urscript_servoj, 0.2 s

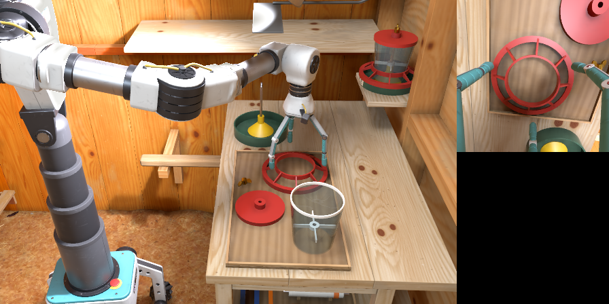R joints 79 17 -87 67 80 -85 -100, 698 -82 74, 0 0 -100, -87 50 0, 156, tips 0 -85 200, 73 42 200, -72 42 200. Torso joints 447. Base. Camera 449 -1154 840, 4 82 -57, 100 -7 -2
servoj([1.3762, 0.3051, -1.5229, 1.1740, 1.3968, -1.4854, -1.7463])
rq_move(28)
set_thumb([0.000, -0.085, 0.200])
set_index([0.073, 0.042, 0.200])
set_middle([-0.072, 0.042, 0.200])
set_torso([0.447])
set_base([0.000, 0.000, 0.0000])

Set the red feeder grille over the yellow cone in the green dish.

servoj([1.3642, 0.2977, -1.5264, 1.1565, 1.3901, -1.4723, -1.7546])
rq_move(44)
set_thumb([0.000, -0.077, 0.200])
set_index([0.066, 0.038, 0.200])
set_middle([-0.066, 0.039, 0.200])
set_base([0.000, 0.000, 0.0002])
